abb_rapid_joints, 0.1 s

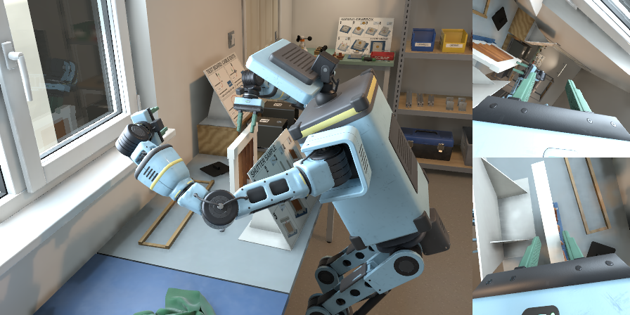R joints 104 50 -51 113 104 -92 -27, 466 -169 266, 1 50 -87, 100 0 1, 44. L joints 100 39 -29 71 129 -77 -122, 621 221 428, 14 -99 -7, 35 -2 94, 60. Torso joints 359. Base. Camera -80 1416 914, 32 -85 -42, -94 -34 -3
T_ROB_R: MoveAbsJ [103.6,49.7,-50.7,112.9,104.1,-91.6,-26.9], vmax, fine, tool0;
T_ROB_R: g_MoveTo 43.8;
T_ROB_L: MoveAbsJ [99.6,39.1,-28.9,70.8,128.7,-77.5,-122.1], vmax, fine, tool0;
T_ROB_L: g_MoveTo 59.8;
Set_torso [359.2];
Set_base [0.0,0.0,0.0];

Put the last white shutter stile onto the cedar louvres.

T_ROB_R: MoveAbsJ [105.6,52.4,-48.0,113.2,108.3,-94.6,-27.0], vmax, fine, tool0;
T_ROB_L: MoveAbsJ [99.6,39.1,-28.9,70.9,128.7,-77.5,-122.1], vmax, fine, tool0;
Set_base [-0.2,0.1,0.0];
